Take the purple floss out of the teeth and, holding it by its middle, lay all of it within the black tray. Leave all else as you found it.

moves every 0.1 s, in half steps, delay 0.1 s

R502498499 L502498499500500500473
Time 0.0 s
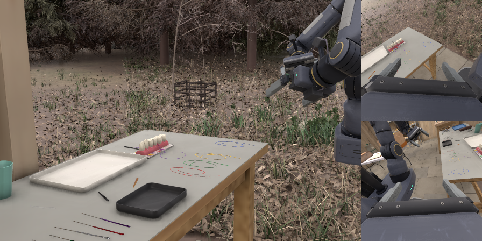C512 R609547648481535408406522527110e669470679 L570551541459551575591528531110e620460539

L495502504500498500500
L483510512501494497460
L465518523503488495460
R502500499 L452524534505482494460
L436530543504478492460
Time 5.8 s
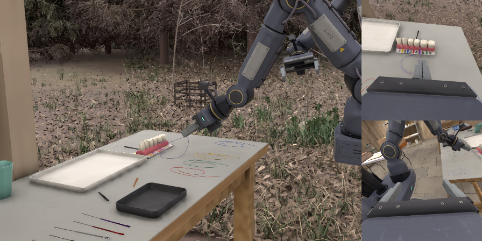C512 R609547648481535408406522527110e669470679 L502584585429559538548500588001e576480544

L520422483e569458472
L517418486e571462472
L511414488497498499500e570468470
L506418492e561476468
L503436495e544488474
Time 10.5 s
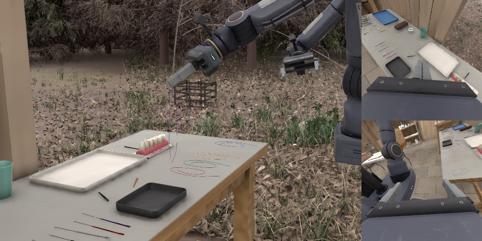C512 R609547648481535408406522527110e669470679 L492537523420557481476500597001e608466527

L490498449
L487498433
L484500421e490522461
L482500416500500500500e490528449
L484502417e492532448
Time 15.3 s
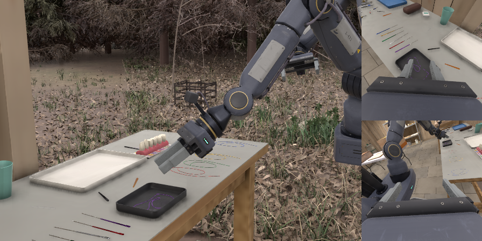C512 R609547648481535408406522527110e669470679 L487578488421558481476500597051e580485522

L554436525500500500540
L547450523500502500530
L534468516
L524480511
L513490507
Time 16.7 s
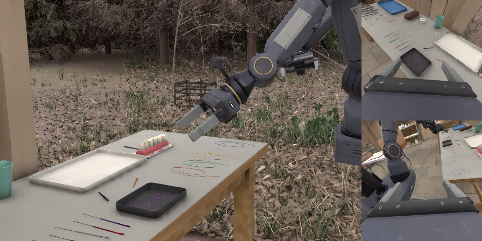C512 R609547648481535408406522527110e669470679 L500562495421558481477500597110e597471527

done
